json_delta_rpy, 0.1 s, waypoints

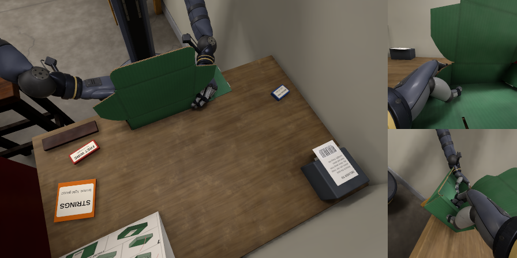R 474 -179 53, 18 26 -95, -9 97 24, 15, tips 15 34 123, 24 65 125, 5 63 124, -10 43 55, -23 42 51. L 542 40 17, 43 -72 -55, -86 -15 -49, 31, tips 24 -27 123, 23 -74 126, 7 -72 125, -10 -40 65, -22 -39 58. Base. Camera 869 -131 631, -34 20 -92, 41 91 5

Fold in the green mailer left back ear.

{"right": {"position": {"x": 9.7, "y": 0.1, "z": -3.2}, "rotation": {"roll": 0.4, "pitch": 0.1, "yaw": 0.3}, "grip": 0.01, "thumb": {"thumb_x": 4.0, "thumb_y": 32.7, "thumb_z": -16.0}, "index": {"index_x": -2.6, "index_y": -18.2, "index_z": -6.8}, "middle": {"middle_x": -0.1, "middle_y": -15.9, "middle_z": -7.0}, "ring": {"ring_x": -0.4, "ring_y": -0.5, "ring_z": 0.5}, "little": {"little_x": 0.4, "little_y": -0.1, "little_z": 0.2}}, "left": {"position": {"x": 8.4, "y": -2.8, "z": -6.2}, "rotation": {"roll": 0.9, "pitch": 0.2, "yaw": 0.6}, "grip": 0.41, "thumb": {"thumb_x": -9.5, "thumb_y": 8.5, "thumb_z": 2.1}, "index": {"index_x": 0.0, "index_y": 2.4, "index_z": -0.2}, "middle": {"middle_x": -0.1, "middle_y": 0.8, "middle_z": -0.1}, "ring": {"ring_x": -0.1, "ring_y": -0.2, "ring_z": -1.5}, "little": {"little_x": 0.6, "little_y": 0.2, "little_z": -0.7}}, "base": {"forward": -6.1, "left": 0.0, "turn_left": 0.3}}
